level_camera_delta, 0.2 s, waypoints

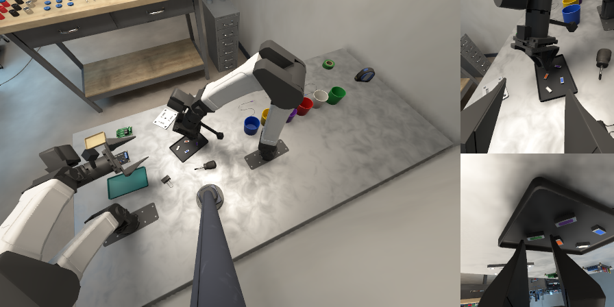R -170 602 356, -52 85 6, -11 0 -99, 32. L -305 461 224, 67 35 66, 48 47 -74, 75. Camera 622, 0 91 41, 100 0 0

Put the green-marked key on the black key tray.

R501494500500500502500 L500500500
